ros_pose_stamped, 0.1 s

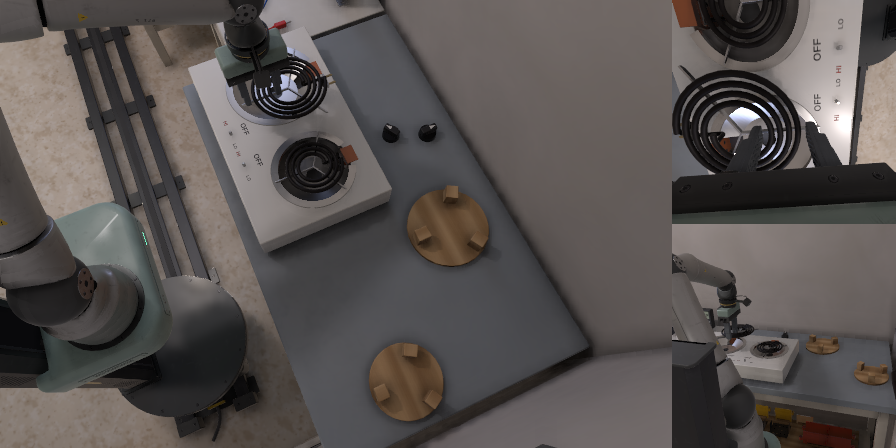R 475 212 145, 0 0 -100, -100 0 0, 49. Base. Camera 391 -322 868, 13 31 -94, 91 -41 -1
pose: {position: {x: 0.4754, y: 0.2120, z: 0.1446}, orientation: {x: 0.706, y: -0.709, z: 0.000, w: 0.001}}
gripper: {position: 0.0492}
base: {forward: 0.0000, left: 0.0000, turn_left: 0.000}

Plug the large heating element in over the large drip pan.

pose: {position: {x: 0.4486, y: 0.2602, z: 0.1323}, orientation: {x: 0.706, y: -0.708, z: 0.000, w: -0.001}}
gripper: {position: 0.0391}
base: {forward: 0.0000, left: 0.0002, turn_left: 0.000}
